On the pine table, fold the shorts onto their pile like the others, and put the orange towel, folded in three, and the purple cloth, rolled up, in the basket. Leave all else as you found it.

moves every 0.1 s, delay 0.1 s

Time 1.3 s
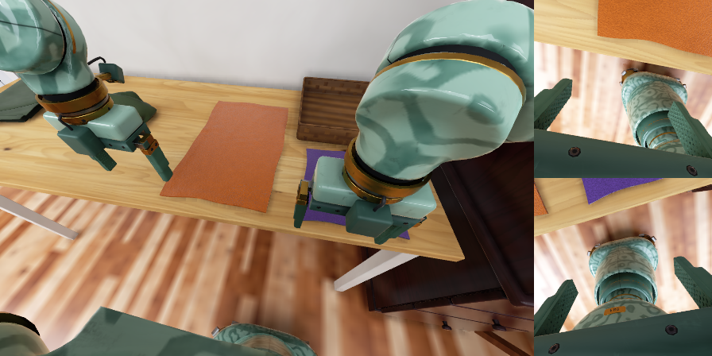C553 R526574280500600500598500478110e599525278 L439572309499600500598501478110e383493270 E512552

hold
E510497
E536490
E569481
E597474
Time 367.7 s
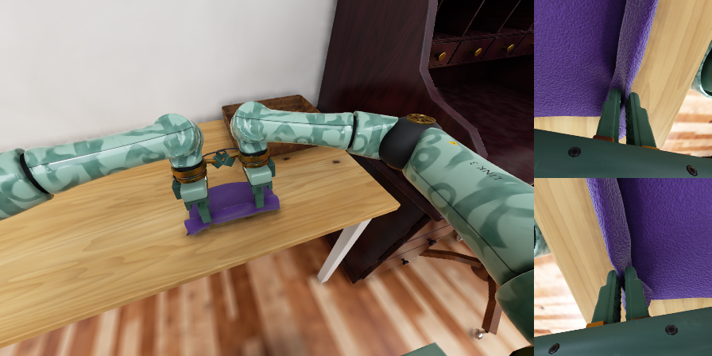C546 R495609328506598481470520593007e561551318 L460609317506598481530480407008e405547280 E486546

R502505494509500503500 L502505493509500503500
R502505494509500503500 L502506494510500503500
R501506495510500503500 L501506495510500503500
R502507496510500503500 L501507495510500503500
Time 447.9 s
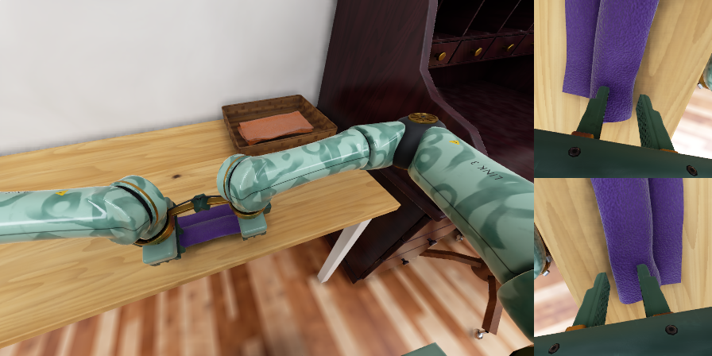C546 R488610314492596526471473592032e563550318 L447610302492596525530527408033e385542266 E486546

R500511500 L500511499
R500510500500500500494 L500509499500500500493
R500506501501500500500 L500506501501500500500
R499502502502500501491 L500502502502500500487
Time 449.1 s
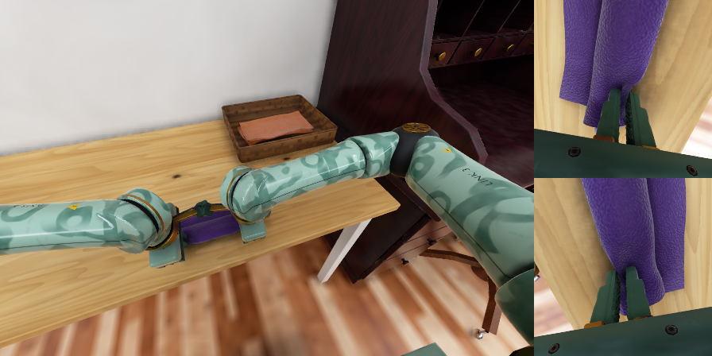C546 R487614316491595530471468590009e563554317 L447614305491595530529531410008e385546266 E486546

hold
R500500500500500500495
R500500500500500500495
hold
hold
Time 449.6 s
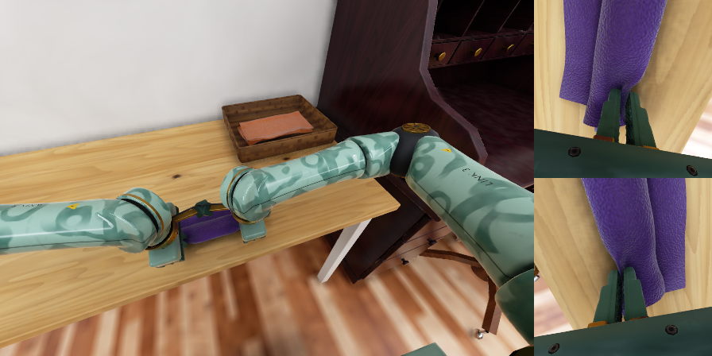C546 R487614316491595530471468590005e563555317 L446614305491595530529531410008e385546266 E486546

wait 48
R500498501497500499500 L499498501496500500500
R499495503493500498500 L499496503493500498500
R499493504491500497500 L499495504491500497500
R498493503490500497500 L499494503491500497500
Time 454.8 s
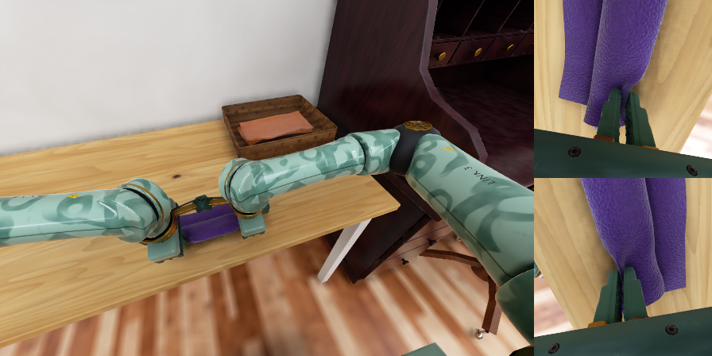C546 R487613317492597524471475592005e563554317 L446613306492597524530525408008e385545266 E486546

R498493504490500497500 L499493504490500497500
R498493505490500497500 L498493506490500497495
R498493506490500497500 L498493507490500497500
R498493507490500497500 L498493506490501497500
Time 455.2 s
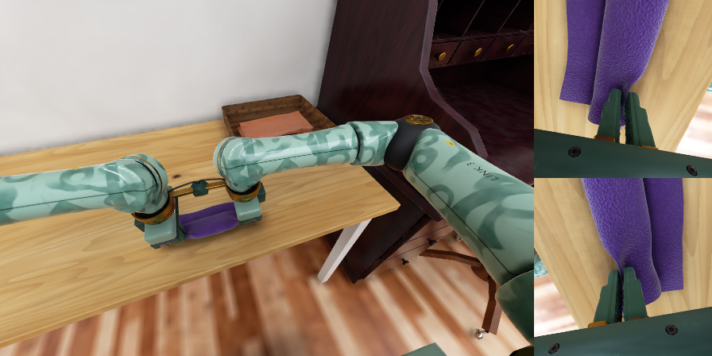C546 R486610319497600509470490595005e561551318 L445611308497600509531510405004e386543267 E486546

R497494508488500496500 L497494507488500496500
R497495509487500495500 L497496509486500496500
R497496511486500495500 L496496511486500496500
R496496511486500496500 L497496511486500496500
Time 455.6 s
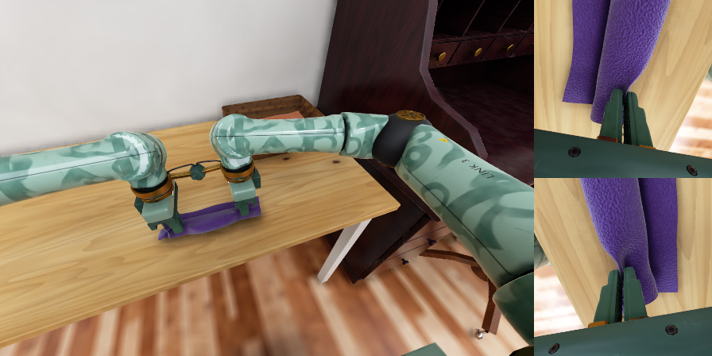C546 R485608323503600491470509595004e557549318 L444608311503600491530490405004e389542269 E486546

R496498510486500496500 L497498510486500496500
R496500511487500496500 L497501510487500496500
R496502512488500496500 L496502511487500496500
R496502512488500496500 L496502512488500496500
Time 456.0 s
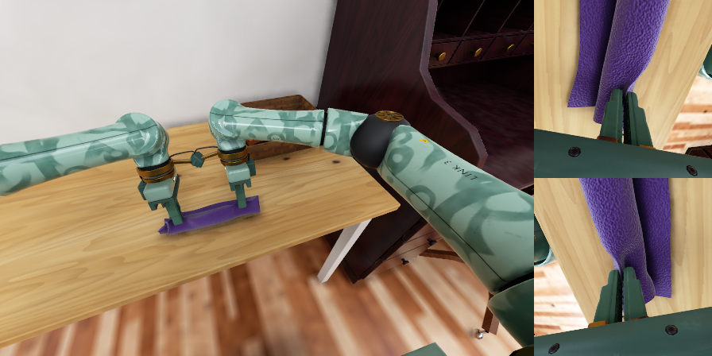C546 R484608328509595471471530591004e548549317 L443608316509595471529470409004e395542274 E486546

R497503510490500496500 L497503511490500497500
R497505509493500497500 L497505509492500498500
R497506509494500498500 L497506507494500498500
R498506508495500498500 L498505507494500498500
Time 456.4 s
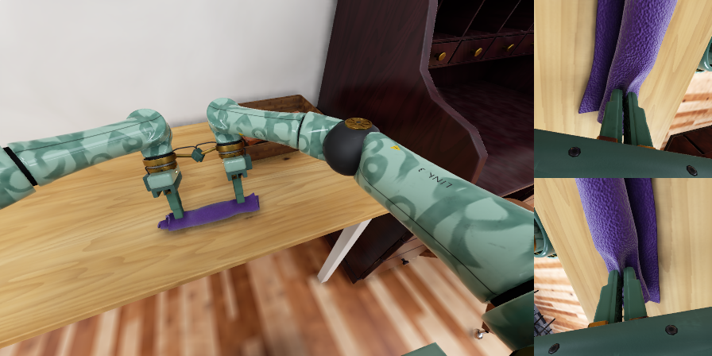C546 R482609332513590458473544586004e536550314 L441609320514590458527456415004e403545279 E486546

R499504504497500499500 L499503504
L500501501
hold
hold
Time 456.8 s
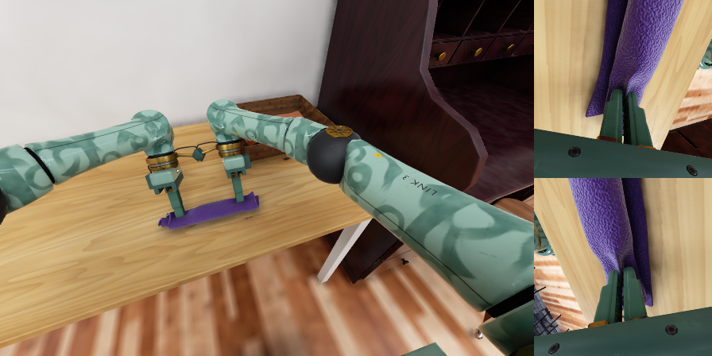C546 R482610334514588454473548584004e528552311 L441611322515588454527452416004e408547282 E486546

R501499497503500500500 L501499496503500501500
R503498493506500502500 L502498493506500502500
R504497490508500503500 L503497491508500503500
R504498490508500503500 L503498490508500503500
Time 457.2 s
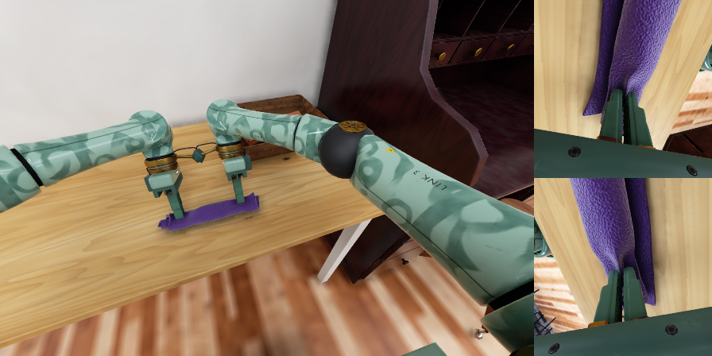C546 R483610332513591460473542587004e534551313 L441610320513591460528458414004e404546280 E486546

R504499488510500503500 L503499489510500503500
R504499487512500504500 L503499487512500503500
R505498486513500504500 L505499486514500504500
R505499485513500504500 L505499486514500504500e483492487
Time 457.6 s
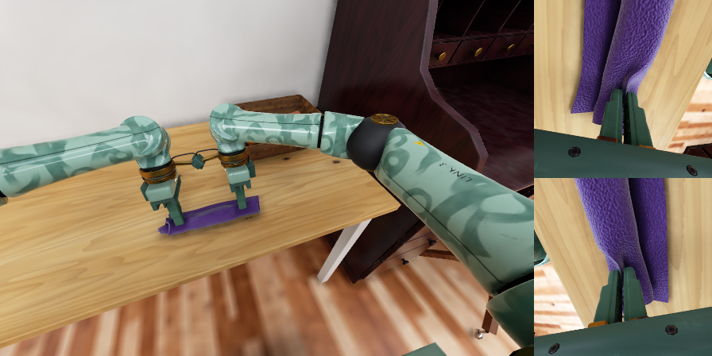C546 R484610327508596475471527592004e546550317 L443610316508596474529473408004e396544275 E486546

R504501486513500505500 L504501487513500504500
R504502488513500505500 L503502488513500504500
R504502488513500504500 L503503488513500504500
R504502488512500504500 L504502488513500504500
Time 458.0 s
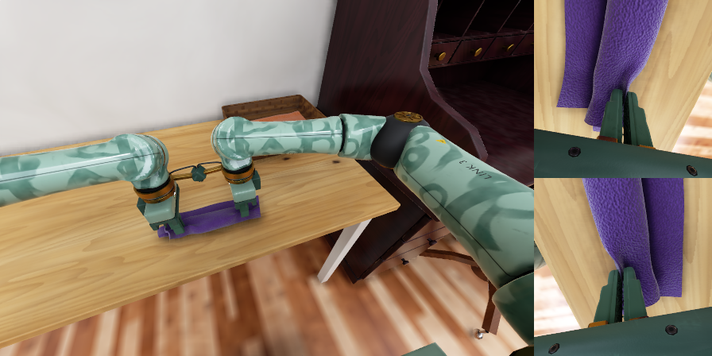C546 R486611322502600494470506595004e556550318 L445611310502600494530493405004e390542270 E486546

R503503489510500503500 L503502490511500503500
R503504491509500503500 L503502492509500503500
R502503492508500503500 L502503492508500503500
R503503493507500502500 L503503492507500502500
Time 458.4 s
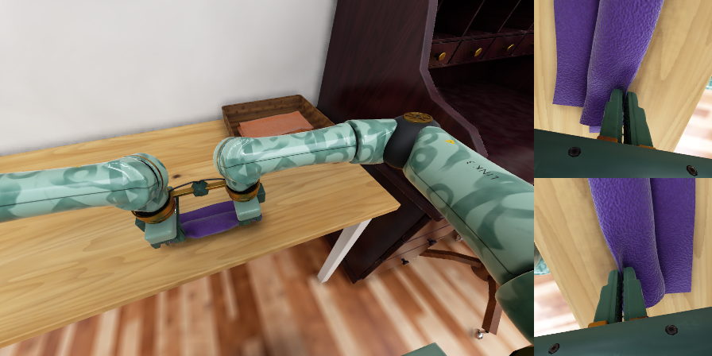C546 R487612318497600509470490595004e560550318 L446612306497600509530509405004e387542267 E486546

R502502495504500501500 L502502495504500501500
hold
hold
hold
R501500495 L502500495501500500500
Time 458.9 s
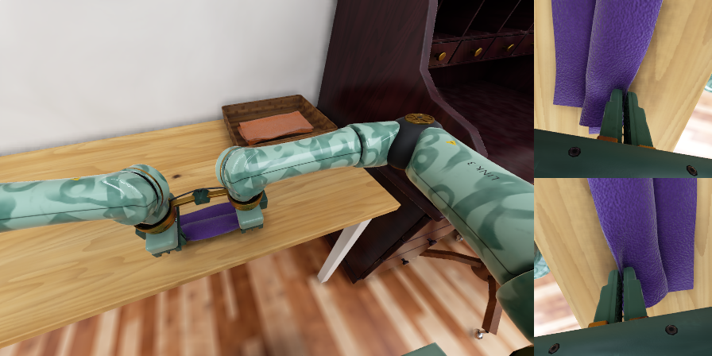C546 R487613316496599514470485594004e562551318 L446613305496599514530514406004e386542266 E486546

R503501492501500500512 L503501491501500500512
R503501492 L502501492
R502499495500500500500 L501499495500500500508
R501493498499500500500 L500494498499500500500
